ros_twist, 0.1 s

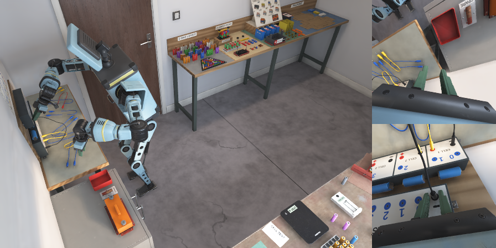R 600 -88 242, 68 0 -73, -1 100 -1, 23. L 417 377 233, 20 -16 -97, 61 79 0, 30. Base. Camera 435 1616 1432, -37 -63 -68, -85 52 -2

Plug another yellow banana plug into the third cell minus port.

right_twist: {linear: {x: -0.116, y: 0.015, z: 0.078}, angular: {x: -0.02, y: 0.00, z: 0.35}}
right_gripper: {position: 0.023}
left_twist: {linear: {x: 0.000, y: 0.000, z: 0.000}, angular: {x: 0.00, y: 0.00, z: 0.00}}
left_gripper: {position: 0.030}
cmd_vel: {linear: {x: 0.000, y: 0.000}, angular: {z: 0.00}}
